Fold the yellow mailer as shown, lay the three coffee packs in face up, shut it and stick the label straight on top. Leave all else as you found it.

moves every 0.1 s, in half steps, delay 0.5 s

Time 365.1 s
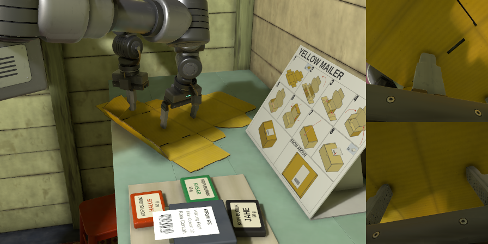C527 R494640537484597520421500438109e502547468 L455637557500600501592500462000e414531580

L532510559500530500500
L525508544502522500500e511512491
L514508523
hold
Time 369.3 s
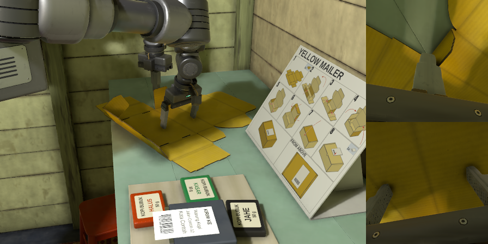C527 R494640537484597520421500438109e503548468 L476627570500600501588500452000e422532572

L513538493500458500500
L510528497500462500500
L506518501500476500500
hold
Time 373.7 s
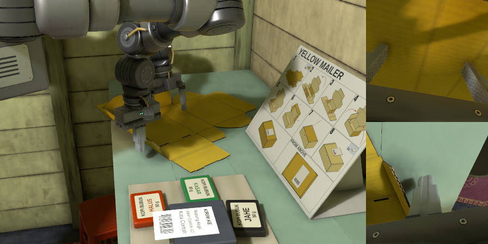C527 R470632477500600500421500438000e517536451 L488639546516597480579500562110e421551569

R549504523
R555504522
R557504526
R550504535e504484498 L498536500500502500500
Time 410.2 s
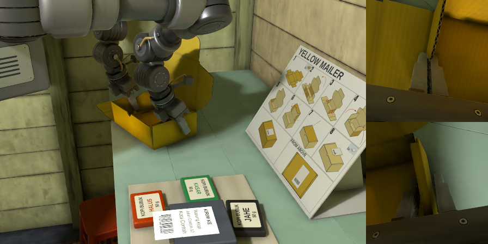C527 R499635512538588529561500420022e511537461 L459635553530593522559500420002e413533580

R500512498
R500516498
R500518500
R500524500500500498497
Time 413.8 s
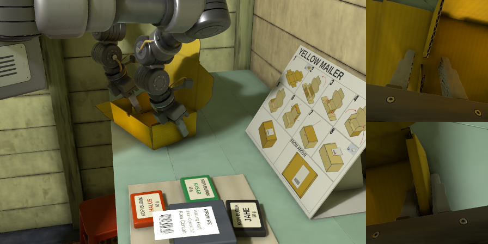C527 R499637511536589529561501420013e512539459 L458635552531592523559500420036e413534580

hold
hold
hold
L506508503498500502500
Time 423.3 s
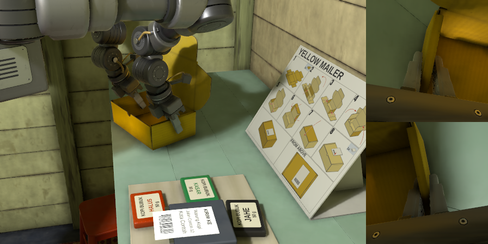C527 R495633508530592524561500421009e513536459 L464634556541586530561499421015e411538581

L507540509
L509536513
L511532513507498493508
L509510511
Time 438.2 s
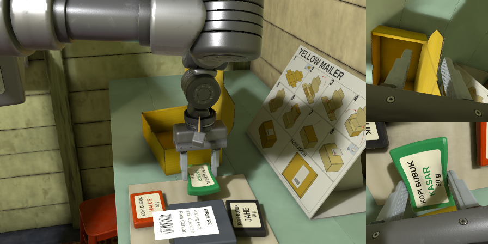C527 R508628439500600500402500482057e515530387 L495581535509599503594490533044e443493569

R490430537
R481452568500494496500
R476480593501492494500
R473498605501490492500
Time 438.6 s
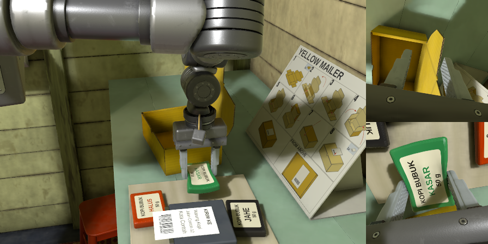C527 R508625439500600500402500483055e515529386 L496581535509600503594490533044e443494569

R473500609503490492500e481492609
R471500606503490492500
R471500606503492492500
R471500606501492494500
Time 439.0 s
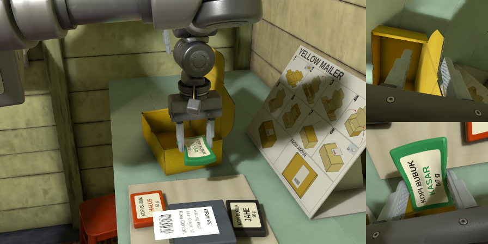C527 R505613449502600501402502479054e515520393 L495581535509599503594490533044e443494568

R475504603501490494500
R479528591502492496500
R487558570502494498500
R498586540500496504500e476552543
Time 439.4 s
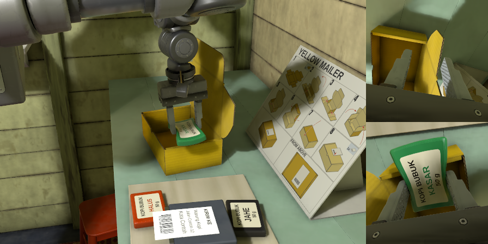C527 R500613472508600503404508473054e512519415 L495581535509599503594490533044e443493568

R508596515499498506500
R512586501499500506500
R508568499
R504550500500500502500
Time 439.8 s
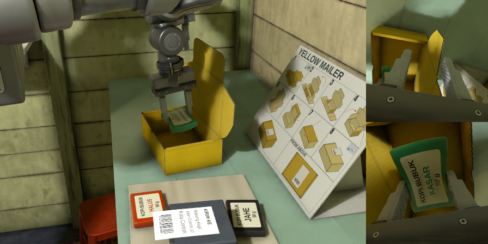C527 R495616492511599503406512468054e504522435 L495581536509599503594490533044e443493568

R500538500
R500520500
hold
hold
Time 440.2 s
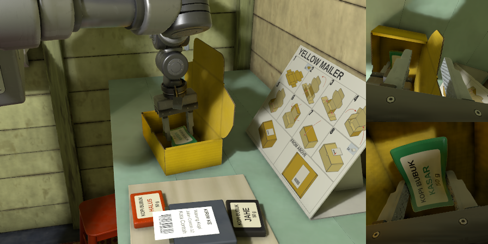C527 R496633495507600502406507466054e500534441 L496581535509599503594490533044e443493568

R500504498500500500532
hold
hold
L500502500
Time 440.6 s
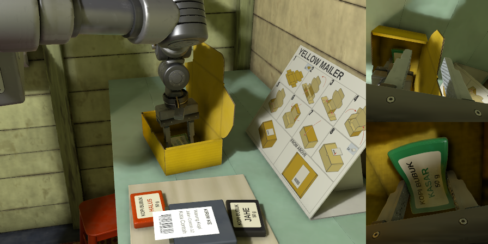C527 R497639495506600502406507466055e499540442 L495581535510599503594490533044e443493568

hold
hold
R500490500
R498472500
R496444500
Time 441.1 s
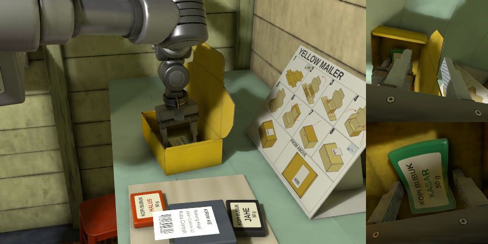C527 R496640495506600502406507466080e499540442 L495581535509599503594490533044e443493569

R494420499
R493408489500500500507e516424484
R489408471500502500500
R484430445498504502500
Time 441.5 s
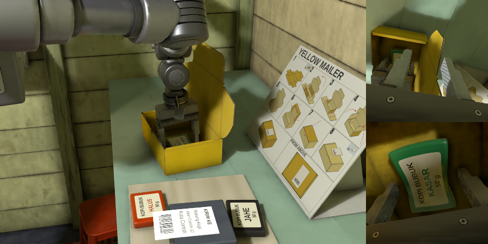C527 R496638495506600502406507466087e499540442 L495581536509599503594490533044e443493569

R481466418498504502500
R481494397498504504500e536484422
R480506389498506504500e534474418
R480508389498506504500e528474421
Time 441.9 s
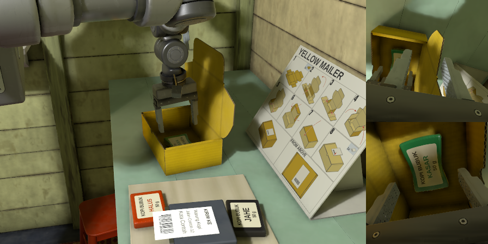C527 R495621494507600503406507466087e502529439 L495581536509599503594490533044e443493569

R478506390498506504500e522484423
R476506390498506504500
R478508390498506504500
R480508391498506504500
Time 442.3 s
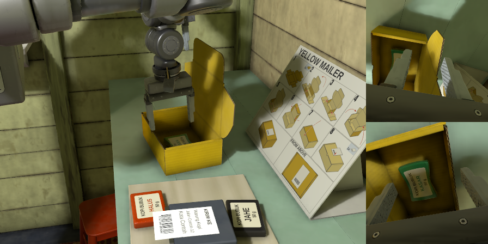C527 R491614477505600502405506469094e508521427 L495582535509599503594490533044e443493569

R479508394498506504500
R479506396498506502500
R480506406498504502500e502496421
R484504425498504502500
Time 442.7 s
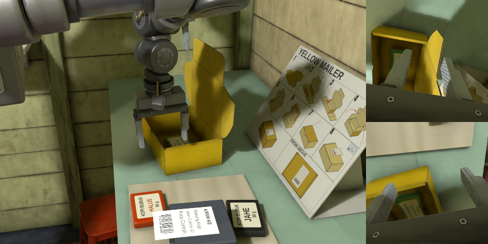C527 R487615454503600502404504474094e513519410 L495581536510599503594490533044e443493569

R488504447
R495504468498502502500
hold
hold
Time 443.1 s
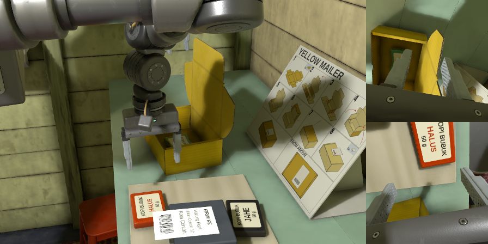C527 R482616432502600501403502478094e515521392 L495581535509599503594490533044e443494569

hold
R500502500
R500504500
R500520502
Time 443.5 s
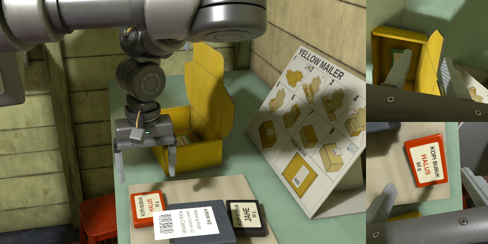C527 R480616422500600500402500479094e515521381 L495581535509599503594490533044e443494569

R499542506
R497564508500502500500
R499576508
R498572504
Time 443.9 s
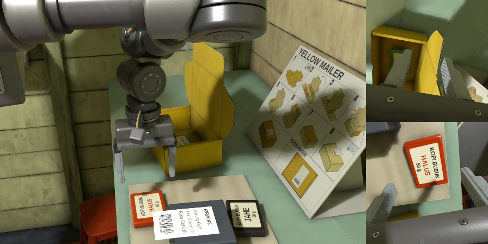C527 R480616422500600500402500479094e515521381 L495581535509599503594490533044e443494569

R500560500
R500546500
R500538500
R500522500
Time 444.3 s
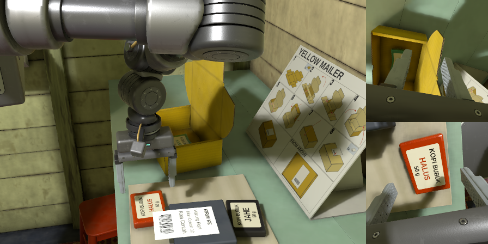C527 R480626424500600500402500480094e515528382 L495581535509599503594490533044e443494568

hold
hold
R500502500500500500468
hold
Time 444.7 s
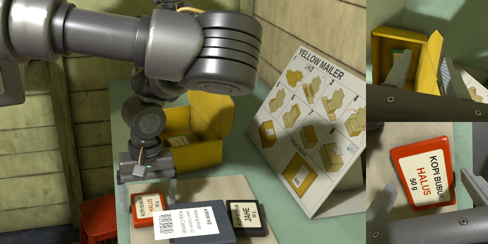C527 R480637424500600500402500480094e514540382 L495581535509599503594490533044e443494569

hold
hold
hold
hold
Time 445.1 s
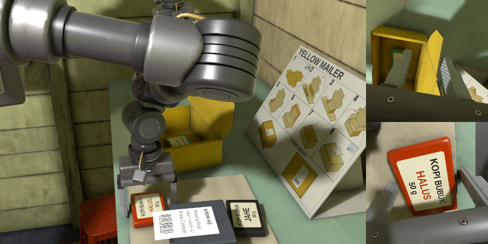C527 R480639424500600500402500480094e514542382 L495581535509599503594490533044e443494569

R500502500500500500494
R500498500
R500494500500500500490e501482510
R500484500
R498474500500500500508
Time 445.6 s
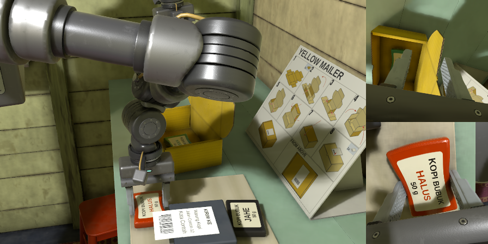C527 R480639424500600500402500480063e514542382 L495581535509599503594490533044e443494568

R498456500
R500446500
R500460500
R500486500
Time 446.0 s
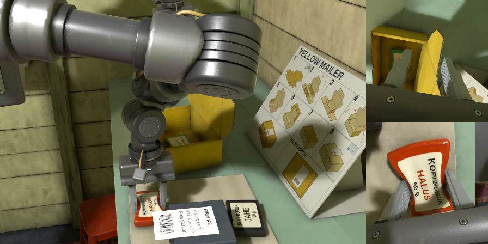C527 R480638424500600500402500480050e514541382 L495581535509599503594490533044e443494568

hold
hold
hold
hold
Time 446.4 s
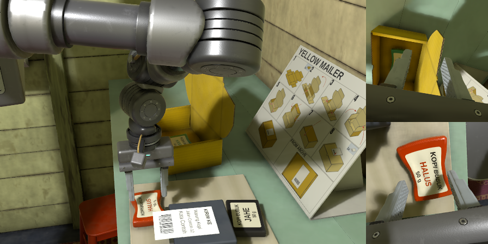C527 R480628424500600500402500480058e515533383 L495581535509599503594490533044e443494568

R496506502500502500527
R496514504500504500500
R498532502
R500546500
R500550500
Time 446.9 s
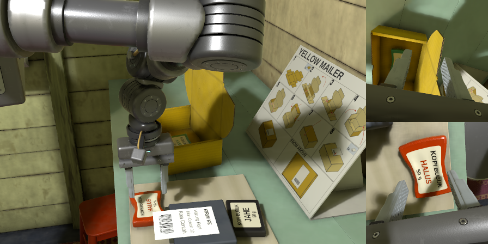C527 R480628424500600500402500480058e515532383 L495582535509599503594490533044e443494568

R500544500
R500528500
R500512500
hold
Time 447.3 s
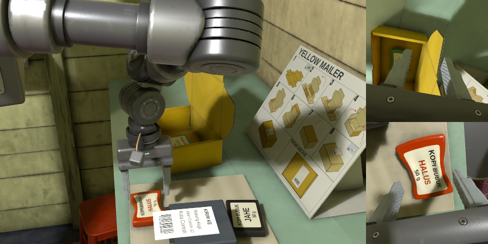C527 R479630424500600500402500482080e515534384 L495581535510599503594490533044e443494568

R500502500500500500469
hold
hold
hold
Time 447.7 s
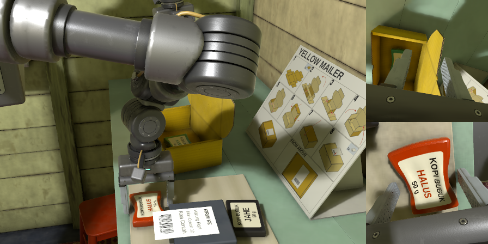C527 R480639424500600500402500482085e514542383 L495581535509599503594490533044e443494569

hold
hold
hold
hold
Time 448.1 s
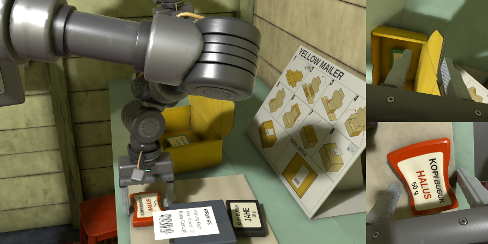C527 R479639424500600500402500482076e514542383 L495581535509599503594490533044e443494569

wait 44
R500502500500500500495
R500498500
R500494500
R500484500
R498474500
R498456500e507450507
R500446500
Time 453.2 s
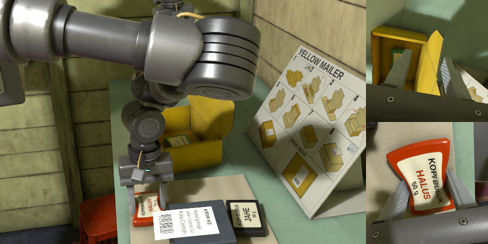C527 R480639424500600500402500482055e514542383 L495581535509599503594490533044e443494569

R500462500
R500486500
hold
hold
